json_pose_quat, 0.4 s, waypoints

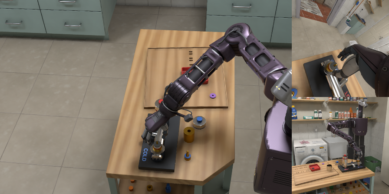R 474 -152 117, 0 0 -100, 72 69 0, 40, tips 13 13 105, 20 66 106, 5 65 105, -8 34 55, -18 33 50. Base. Camera 118 745 1319, 27 -64 -72, -94 -34 -6
{"arm": {"position": [0.474, -0.152, 0.117], "rotation": [0.001, 0.392, 0.920, 0.002], "gripper": 0.040, "thumb": [0.013, 0.013, 0.105], "index": [0.020, 0.066, 0.106], "middle": [0.005, 0.065, 0.105], "ring": [-0.008, 0.034, 0.055], "little": [-0.018, 0.033, 0.050]}, "base": [0.000, 0.000, 0.000]}

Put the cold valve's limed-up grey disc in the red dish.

{"arm": {"position": [0.473, -0.152, 0.094], "thumb": [0.013, 0.012, 0.105], "index": [0.020, 0.066, 0.105], "middle": [0.005, 0.066, 0.105], "ring": [-0.008, 0.035, 0.054], "little": [-0.018, 0.033, 0.049]}}
